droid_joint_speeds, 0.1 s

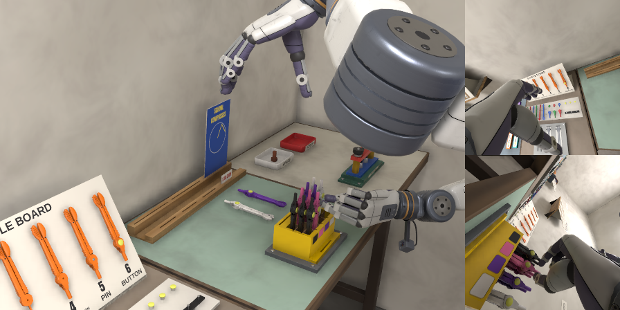R joints -36 32 -16 123 44 19 -120, 402 -212 132, 95 -30 7, 30 95 4, 4, tips 15 33 124, 15 61 125, 6 43 73, -10 39 64, -22 39 59. L joints 102 23 -74 106 69 -101 78, 523 20 432, 0 0 -100, -100 0 0, 96, tips 15 12 123, 21 -106 124, 4 -106 125, -13 -107 122, -28 -104 102. Torso joints 760. Base. Camera 444 787 643, 15 -91 -39, -98 -18 4

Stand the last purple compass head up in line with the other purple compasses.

[-0.31, -0.23, 0.60, 0.50, 0.36, -0.89, 0.02, 0.95, 0.000, 0.000, 0.000, 0.000, 0.000, 0.000, 0.000, 0.000, 0.000, 0.001, 0.015, 0.011, 0.000, 0.000, 0.000, 0.00, 0.00, 0.00, -0.01, 0.00, 0.00, -0.01, 0.00, 0.000, 0.000, 0.000, 0.000, 0.000, 0.000, 0.000, 0.000, 0.000, 0.000, 0.000, 0.000, 0.000, 0.000, 0.000, 0.000, 0.000, 0.000, 0.00]
